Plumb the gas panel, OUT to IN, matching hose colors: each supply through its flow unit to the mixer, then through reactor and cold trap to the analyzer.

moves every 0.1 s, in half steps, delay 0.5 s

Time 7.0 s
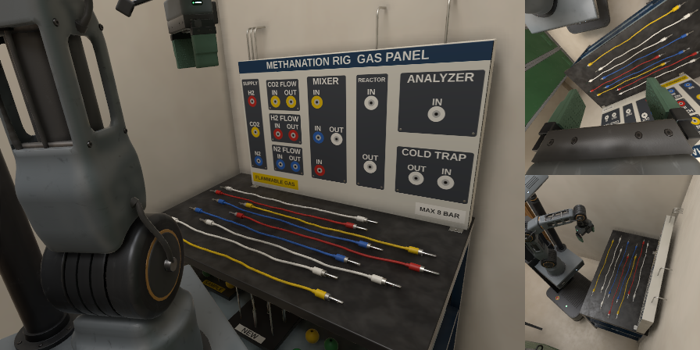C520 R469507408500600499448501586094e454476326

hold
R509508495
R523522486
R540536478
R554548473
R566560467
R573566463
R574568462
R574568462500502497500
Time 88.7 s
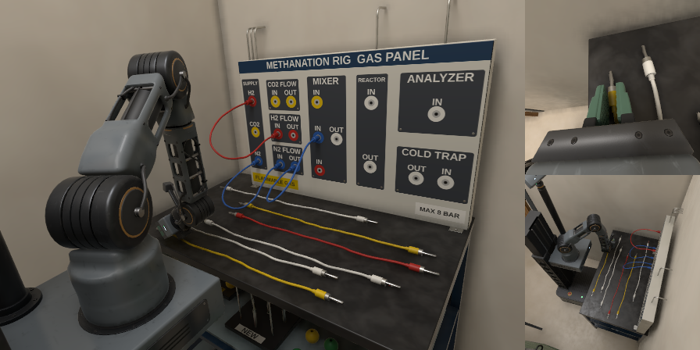C520 R413620466432553551560500580014e445510427

R518448550495514482500
R524450566494520476500
R529454573494524473500
R529462579494524473500
R530470584495524472500
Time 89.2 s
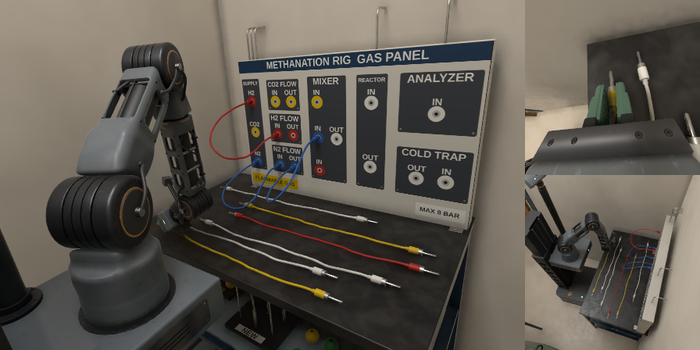C520 R414615468435556552562499579014e444506425

R531482586497524470500
R533490587497522470500
R540494588499522470500
R543494588502522470500
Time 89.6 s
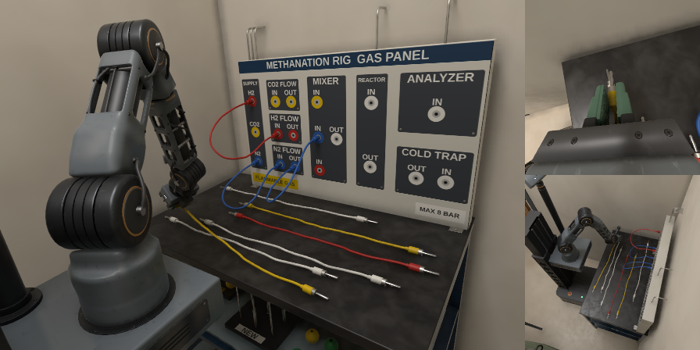C520 R420605483455568558572490568014e439496416

R547492583502524473500
R551488579505524476500
R553484570507524474500
R554482560507526474500
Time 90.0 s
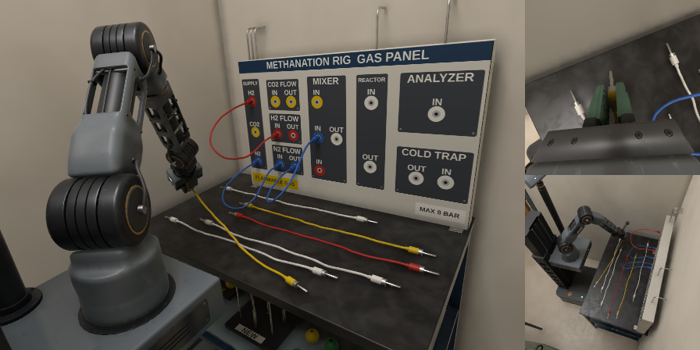C520 R427601502481577561579475556014e435496417

R553482549507526474500
R552482538505526473500
R550480528504526474500
R548478518504524474500
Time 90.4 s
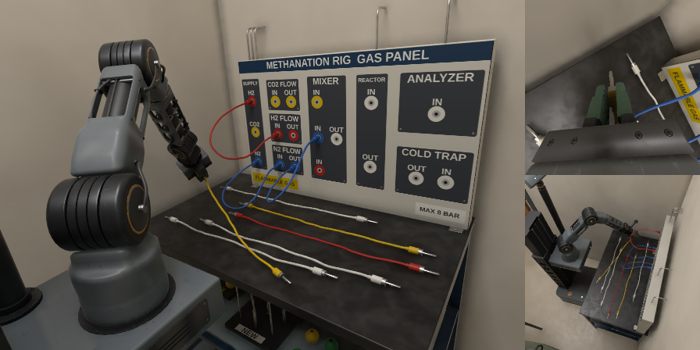C520 R438599520508576564581457540014e433503424

R546478508505524473500
R543474503504524471500
R540470497504524471500
R538466493505524473500
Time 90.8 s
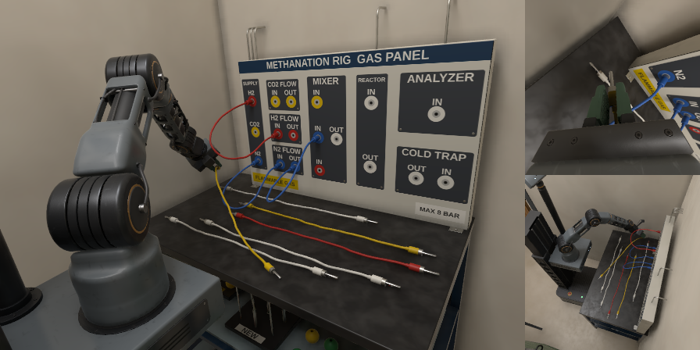C520 R449595530536569563577440522014e432510429

R536462492508524473500
R532458491508522473500
R529456491508522473500
R526456491508520473500
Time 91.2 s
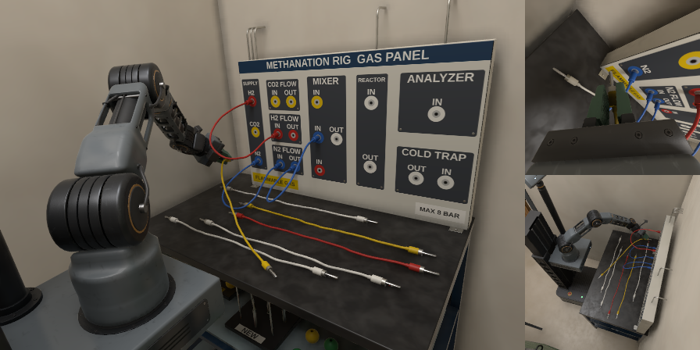C520 R459589532560557556565425506014e431514432

R525460495510518474500
R524462500508516478500
R523474507506512484500
R521484513504506490500
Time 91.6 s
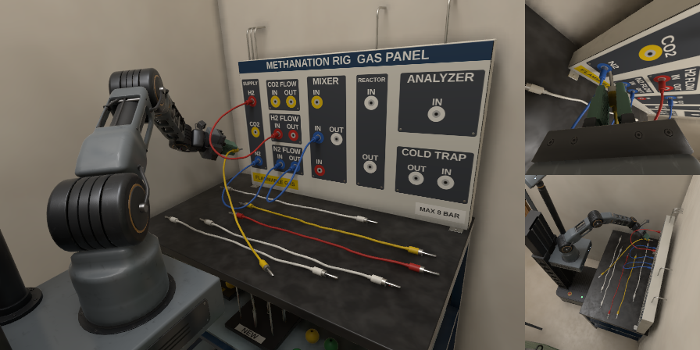C520 R467580530579539547548413492014e430517433

R513492509
R504496501501500498500
hold
hold
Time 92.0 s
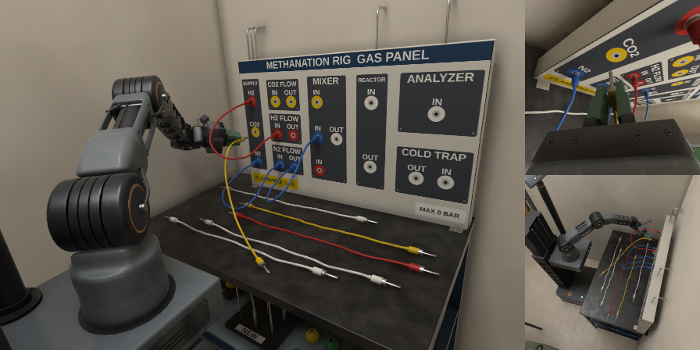C520 R472571529590521538530407480014e430521435

hold
R508502512
R517502523
R521502524
